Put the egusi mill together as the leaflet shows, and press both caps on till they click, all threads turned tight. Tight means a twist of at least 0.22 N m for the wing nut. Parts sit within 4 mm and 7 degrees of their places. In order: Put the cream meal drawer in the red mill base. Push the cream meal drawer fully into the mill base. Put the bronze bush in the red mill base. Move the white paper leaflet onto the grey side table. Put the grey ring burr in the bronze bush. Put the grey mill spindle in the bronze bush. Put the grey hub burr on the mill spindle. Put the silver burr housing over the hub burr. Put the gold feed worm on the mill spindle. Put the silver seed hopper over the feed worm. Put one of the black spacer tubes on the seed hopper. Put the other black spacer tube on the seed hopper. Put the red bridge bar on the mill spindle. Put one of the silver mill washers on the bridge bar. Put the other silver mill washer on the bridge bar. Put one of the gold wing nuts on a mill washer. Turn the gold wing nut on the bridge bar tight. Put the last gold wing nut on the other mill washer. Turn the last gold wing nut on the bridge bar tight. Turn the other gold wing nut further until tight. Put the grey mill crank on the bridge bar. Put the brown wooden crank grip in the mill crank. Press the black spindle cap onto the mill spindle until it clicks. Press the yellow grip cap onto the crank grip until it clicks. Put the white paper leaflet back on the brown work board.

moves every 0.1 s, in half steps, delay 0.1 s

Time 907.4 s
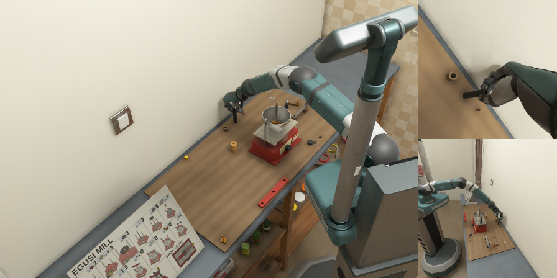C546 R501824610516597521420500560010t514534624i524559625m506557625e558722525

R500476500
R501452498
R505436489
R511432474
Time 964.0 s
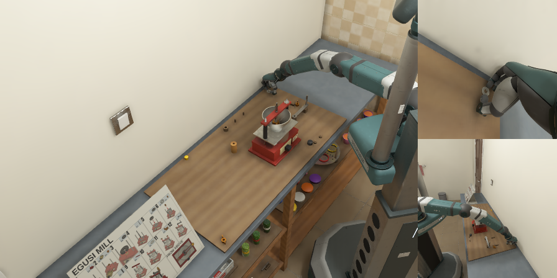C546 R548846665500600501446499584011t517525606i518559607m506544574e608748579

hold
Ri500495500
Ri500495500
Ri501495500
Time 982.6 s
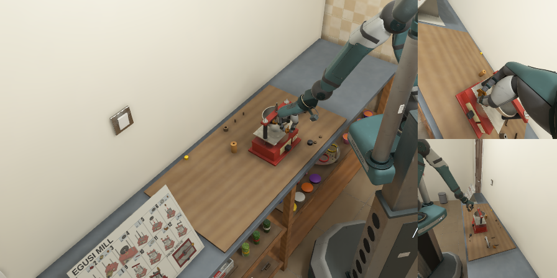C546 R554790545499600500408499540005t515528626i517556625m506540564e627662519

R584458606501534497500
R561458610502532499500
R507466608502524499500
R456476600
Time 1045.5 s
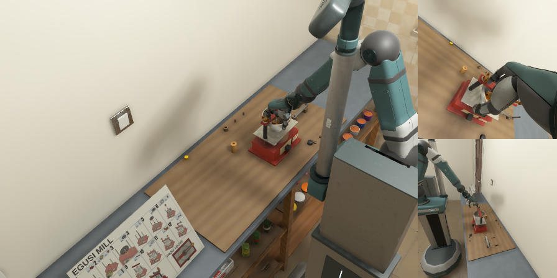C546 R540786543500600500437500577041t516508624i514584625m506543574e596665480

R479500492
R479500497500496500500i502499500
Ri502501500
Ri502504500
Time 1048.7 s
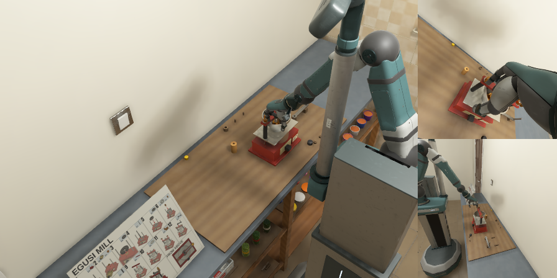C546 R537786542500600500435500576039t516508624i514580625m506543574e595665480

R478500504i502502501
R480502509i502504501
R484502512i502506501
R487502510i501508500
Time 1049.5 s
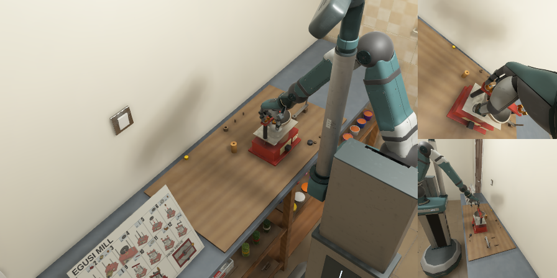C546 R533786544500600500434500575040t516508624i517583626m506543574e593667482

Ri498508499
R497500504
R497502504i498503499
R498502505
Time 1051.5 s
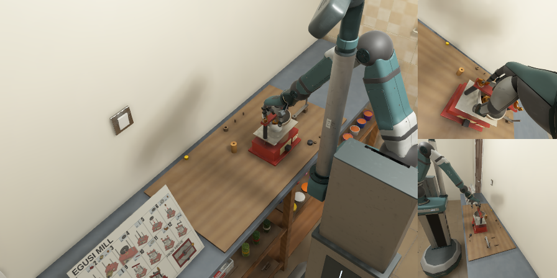C546 R537787549500600500438500578042t516508624i515587625m506543574e594667484

R513500494
R512500492i500496500
R511500490
R507500488i500495500
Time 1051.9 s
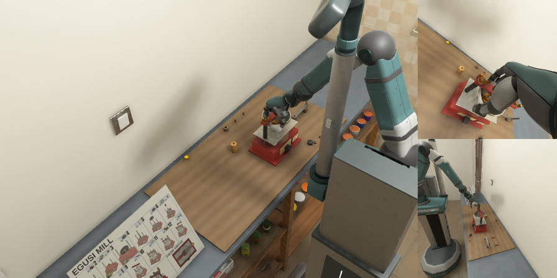C546 R539787548500600501438500578042t516508624i515588625m506543574e595666483

R505500487
R503498488i501494500
R502498486499498498500i501493500
R499500485
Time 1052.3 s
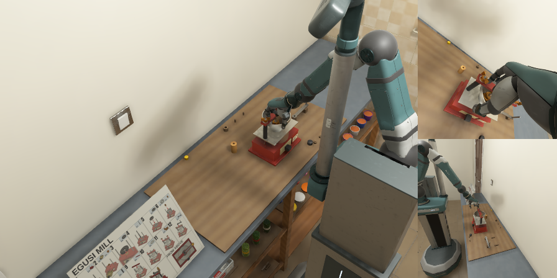C546 R540787545500600500438500578042t516508624i514588625m506543574e596665481

R497500484500498500500i501492501
R495500485500498500500
R491500486500496500500i502491501
R501500497500500500500
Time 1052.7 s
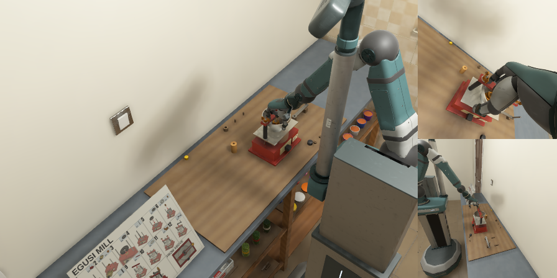C546 R540787544500600500437500578042t516508624i513587625m506543574e596665481

R504500498500500500500i504492500
R500500496i503494500
Ri502497499
Ri502498500
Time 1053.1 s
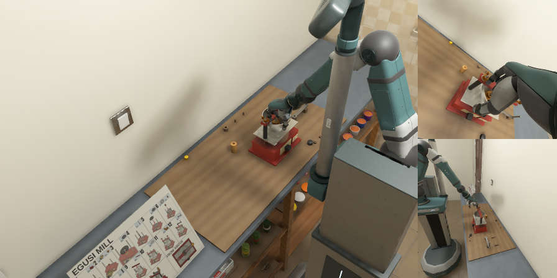C546 R540787544500600500437500578039t516508624i515582626m506543574e596665481

hold
Ri501499500
Ri501499500
R495500494500496500500i501500500
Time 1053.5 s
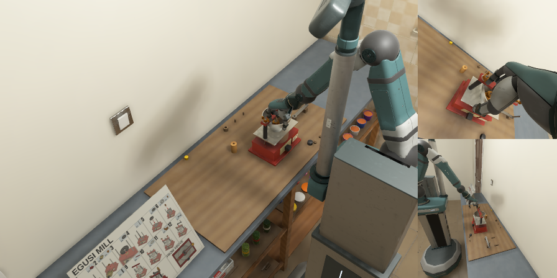C546 R540787544500600500437500578039t516508624i515582625m506543574e596665481

R491502491
R490502489500496500500i501501500
R489500490
R489500492500496500500
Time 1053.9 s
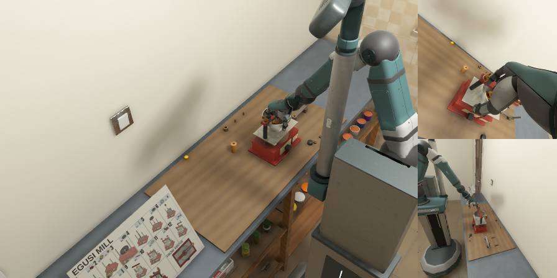C546 R540787543500600500436500577040t516508624i514584625m506543574e596665480

Ri502501500
hold
Ri503502501
R491500495
hold
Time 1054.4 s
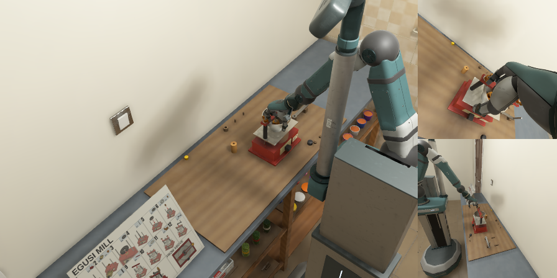C546 R540787543500600500436500577040t516508624i514584625m506543574e596665480

Ri504502500
hold
R490502494
R487500491499496498500i503503500
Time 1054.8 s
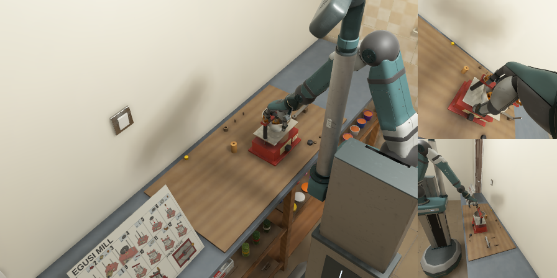C546 R540787543500600500436500577040t516508624i515584625m506543574e595665480

R486500489
R486500489500496500500
R487502491502496499500
Ri504503501
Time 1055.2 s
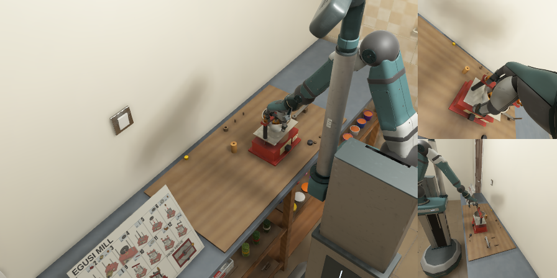C546 R539787542500600500435500576041t516508624i514585625m506543574e595665480

Ri505503501
hold
hold
R487500491
R483500488499494498500
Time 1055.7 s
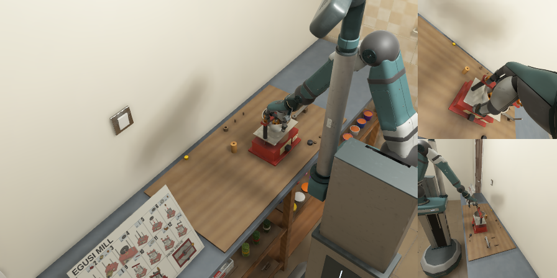C546 R539787542500600500435500576041t516508624i514585626m506543574e595665480

R481500487i506503500
R481502487
hold
R483500488
hold
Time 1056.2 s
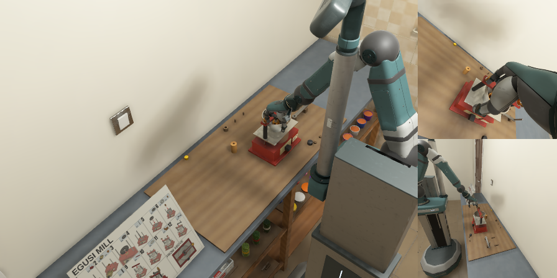C546 R539787541501600500435501576041t516508624i514585625m506543574e595665480

Ri507503500
hold
hold
hold
hold
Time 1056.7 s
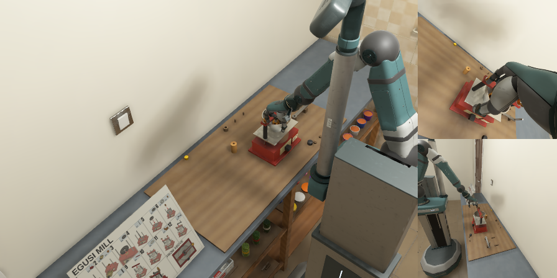C546 R539787541501600500435501576041t516508624i515585625m506543574e595665480

R481500487502494499500
R478500486i507503501
R478500486i507504501
R479502488500494500500
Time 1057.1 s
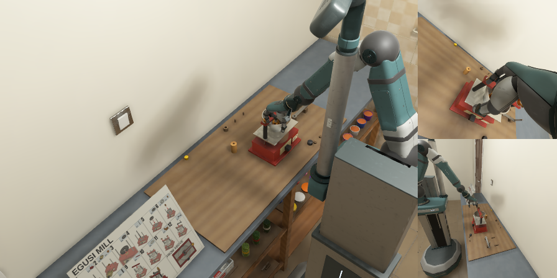C546 R538787540500600500434500575040t516508624i516583625m506543574e595665480

R481502491
Ri498502500
R499500498i495498499
hold
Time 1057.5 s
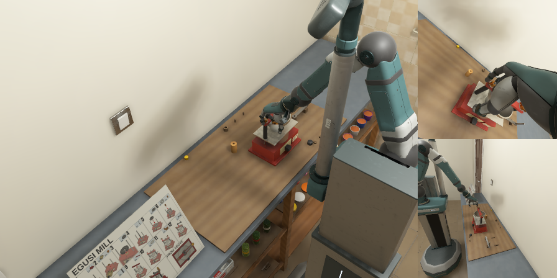C546 R535787539501600500432500574043t516508624i520588626m506543574e594665480

R500500500i496498499
R500500500500500500500i498499500
hold
hold
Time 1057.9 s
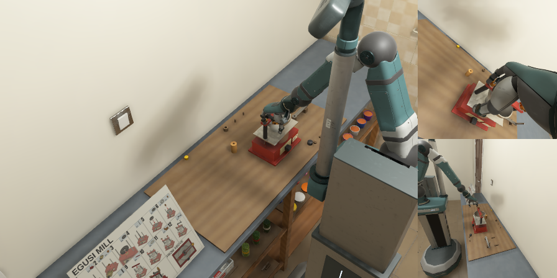C546 R535787539501600500432500574041t516508624i516585625m506543574e594665480

hold
Ri499500500
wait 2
R499498503
R495498504
R493498503
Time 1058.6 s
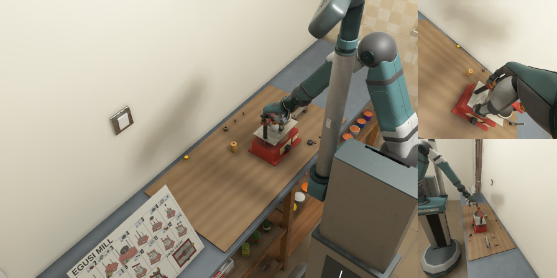C546 R535787539501600500432500574041t516508624i515584625m506543574e594665480

R491498504i499501500
R492500506
R493500508
R494500510500502500500i501500500
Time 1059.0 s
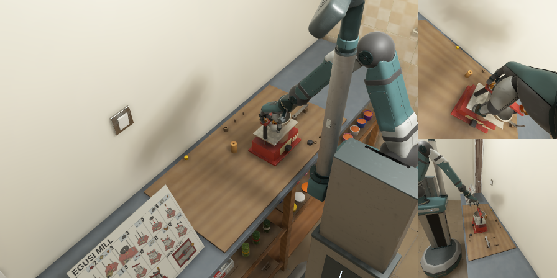C546 R533787541500600500432500574041t516508624i514585625m506543574e593666481

R496500511
R499500512
R501498511500502500500
R501498511
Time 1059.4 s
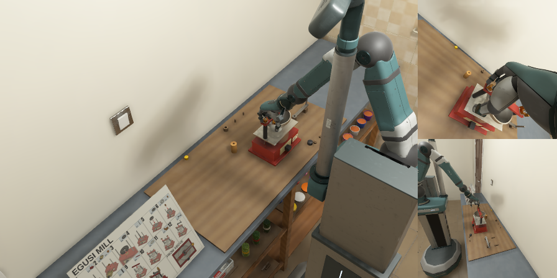C546 R532787543500600500433500574041t516508624i515585625m506543574e592667482

R502500510500502500500
R502500510500502500500
R502500510
R502500508
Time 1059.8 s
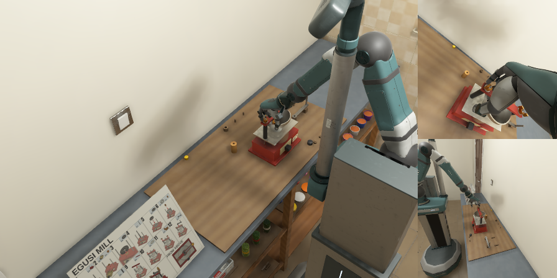C546 R533787545500600500434500575041t516508624i515585625m506543574e592667483

R501500506500502500500
R502500508
R503500507
R503500507
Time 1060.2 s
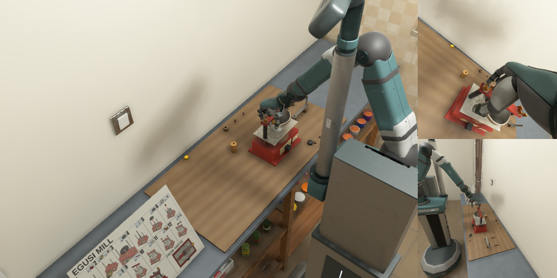C546 R533787547500600500435501576041t516508624i515585625m506543574e592667483

R505500506500502500500
R505500506
R504500505
R506500504500502500500
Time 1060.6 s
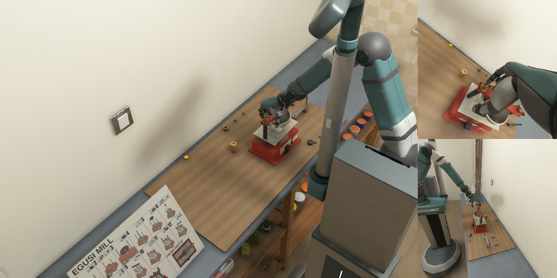C546 R534787548501600500436501577041t516508624i515585625m506543574e592668484

R506500504
R507500506
R508500503500502500500
R507500501
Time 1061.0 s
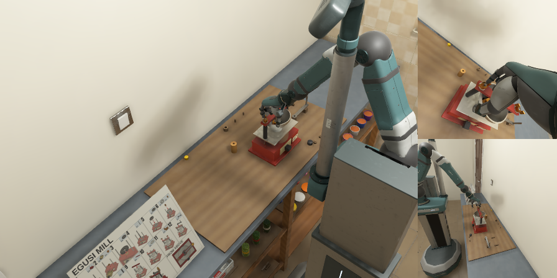C546 R535787549500600500437501577041t516508624i516586625m506543574e593668484

R509500500
R510500502500502500500i499499500
R512500501
R502500499500500500500i498497500
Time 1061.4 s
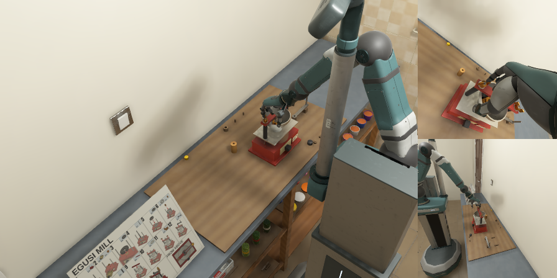C546 R536787549500600500437500578043t516508624i517588625m506543574e593667484

hold
Ri498495500
hold
Ri498495500
hold
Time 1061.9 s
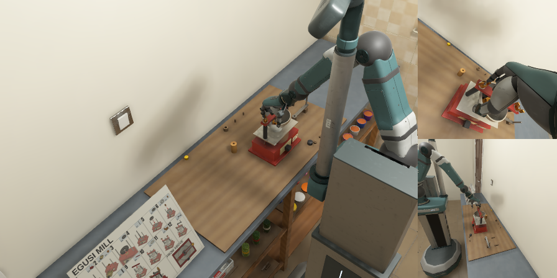C546 R535787549500600500437500577042t516508624i515587625m506543574e593667484

Ri499494500
R507500501i499494500
R510500502500502500500i499494500
R513500500
R515500499i499493500
hold
Ri498491500
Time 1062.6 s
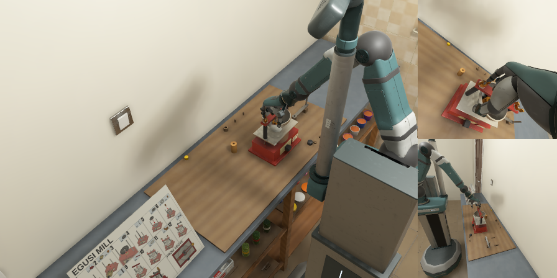C546 R536787548500600500437500578043t516508624i516589625m506543574e593667484

Ri498490500
Ri498489500
Ri497488500
hold
Ri497487499
R514500502i498487499
R519500502498504501500i498486499
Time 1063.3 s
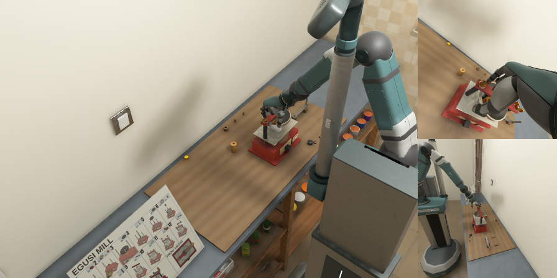C546 R536787548500600500437500577043t516508624i515588625m506543574e593667484

R521500501
R522500501i498485499
hold
Ri498483499
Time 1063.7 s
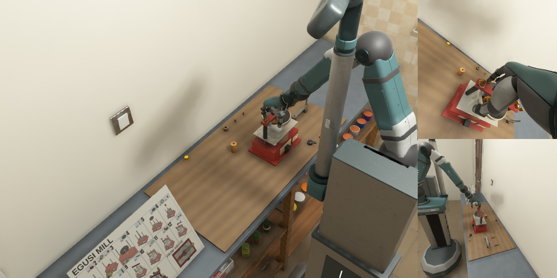C546 R536787548500600500437500578043t516508624i516589625m506543574e594667483

Ri497482499
Ri497481499
Ri498480499
Ri498479499
hold
R514500502i498478499
R505498502i498478499
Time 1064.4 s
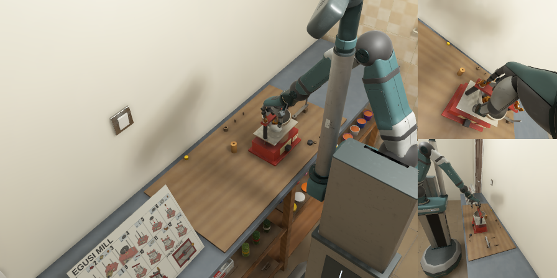C546 R536787548500600500437500578043t516508624i516588625m506543574e594667484

R496498502500500500500
R492498502500498500500i499480498
R496498500
R500498496i501487498
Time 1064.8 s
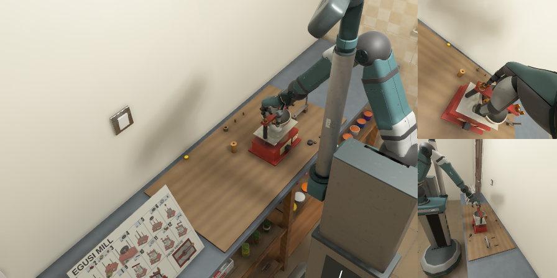C546 R534787549500600500436500577037t516508624i513578625m506543574e592668484

Ri501491499
R505498496500500500500i501493499
Ri501494500
Ri501496500
Ri501497500
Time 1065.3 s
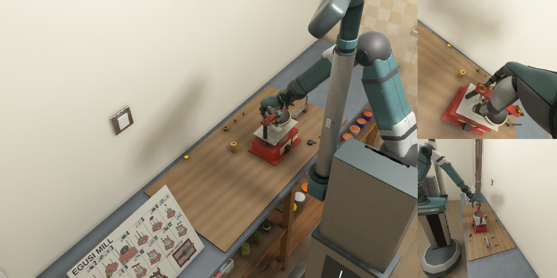C546 R534786549500600500436500577037t516508624i514578625m506543574e592668484

R504482498i501498500
R504458500i501499500
R514430507500502500500i501500500
R527416516500506500500i501505500
